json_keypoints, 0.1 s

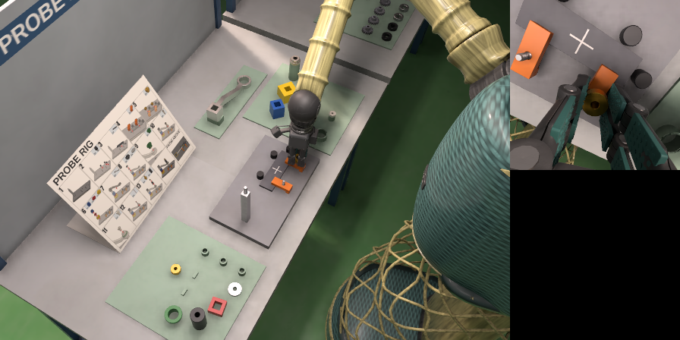R 530 -140 68, -1 0 -100, 6 -100 0, 24. Base. Camera 401 727 1281, 16 -53 -83, -95 -31 1
{"arm": {"points": [531.4, -140.3, 188.4, 529.0, -117.9, 68.5, 531.8, -162.3, 68.4]}, "base": [0.0, 0.0, 0.000]}

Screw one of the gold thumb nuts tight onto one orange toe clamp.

{"arm": {"points": [531.2, -139.6, 182.5, 529.2, -123.2, 62.5, 531.2, -155.8, 62.5]}, "base": [-0.1, 0.0, 0.000]}
